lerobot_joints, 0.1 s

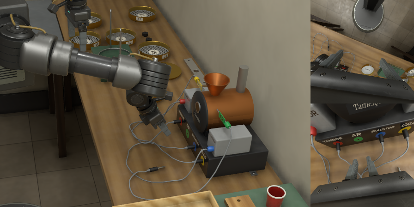R joints 80 31 -114 104 -54 -47 -17, 570 -231 75, 54 -7 -84, -12 -99 0, 26. L joints 135 -5 -101 121 -52 30 -137, 315 -33 379, 0 0 -100, 0 100 0, 110. Torso joints 778. Camera -157 -1553 1159, 38 75 -54, 90 -43 5
{"right_j1.pos": 80.0, "right_j2.pos": 30.8, "right_j3.pos": -114.0, "right_j4.pos": 103.7, "right_j5.pos": -54.0, "right_j6.pos": -47.2, "right_j7.pos": -16.9, "right_grip.pos": 24, "left_j1.pos": 134.9, "left_j2.pos": -5.3, "left_j3.pos": -100.8, "left_j4.pos": 121.4, "left_j5.pos": -52.0, "left_j6.pos": 29.9, "left_j7.pos": -137.2, "left_grip.pos": 100, "t1.pos": 778.2}

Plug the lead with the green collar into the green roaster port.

{"right_j1.pos": 79.4, "right_j2.pos": 39.2, "right_j3.pos": -116.5, "right_j4.pos": 111.7, "right_j5.pos": -48.9, "right_j6.pos": -50.9, "right_j7.pos": -22.0, "right_grip.pos": 24, "left_j1.pos": 134.9, "left_j2.pos": -5.4, "left_j3.pos": -100.8, "left_j4.pos": 121.4, "left_j5.pos": -52.0, "left_j6.pos": 29.9, "left_j7.pos": -137.1, "left_grip.pos": 100, "t1.pos": 778.4}
